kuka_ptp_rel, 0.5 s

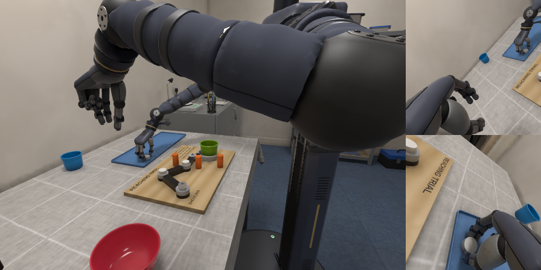R joints 55 43 -82 64 103 -34 -48, 596 -256 761, 0 0 -100, 64 77 0, 25, tips 15 24 124, 24 64 126, 6 64 125, -10 40 60, -21 40 54. L joints 53 66 -42 115 80 -63 2, 520 241 1075, 10 -9 -99, -76 64 -14, 35, tips 15 -21 125, 24 -72 126, 6 -72 126, -10 -40 66, -21 -39 60. Torso joints 740. Base. Camera 320 685 1185, -2 -95 -32, -100 2 -2

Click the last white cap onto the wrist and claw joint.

R: PTP_REL {A1 3.17, A2 11.94, A3 -4.91, A4 23.02, A5 -9.67, A6 1.92, A7 14.37}
R: GRIP(10.0)
R: SET_thumb({thumb_x 0.3, thumb_y 1.7, thumb_z -0.8})
R: SET_ring({ring_x 0.1, ring_y 0.9, ring_z -1.6})
R: SET_little({little_x -0.3, little_y 0.8, little_z -1.1})
L: PTP_REL {A1 -0.24, A2 -0.02, A3 -0.10, A4 -0.09, A5 -0.14, A6 0.26, A7 -0.11}
SET_torso({t1 1.9})
